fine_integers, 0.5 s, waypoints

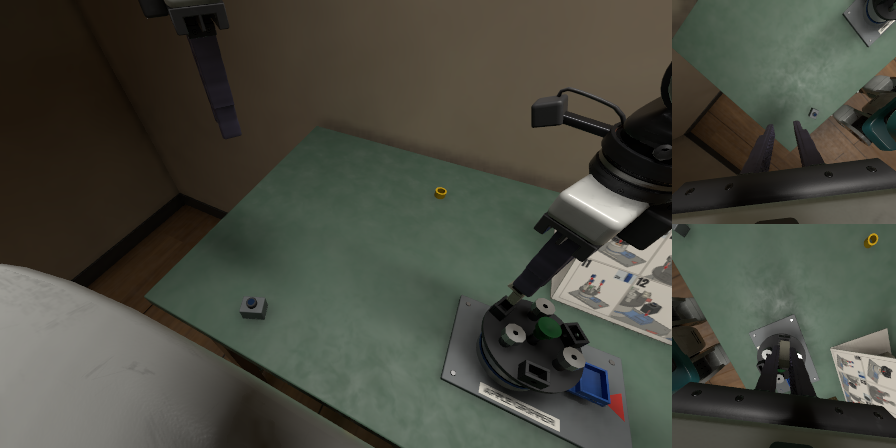R 425 -106 182, 0 -1 -100, 86 -51 0, 17. L 400 330 306, 0 0 -100, -61 -79 0, 36. Base. Camera 140 35 512, 59 29 -76, 44 -90 0
42458,-10561,18213,27293,15460,-125,1684,40016,32952,30640,29753,-10078,13,3561,0,0,0

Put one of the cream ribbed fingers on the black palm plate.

42392,-10427,16721,27219,15686,-96,55,39991,32878,30654,29751,-10078,14,3561,0,-6,-6
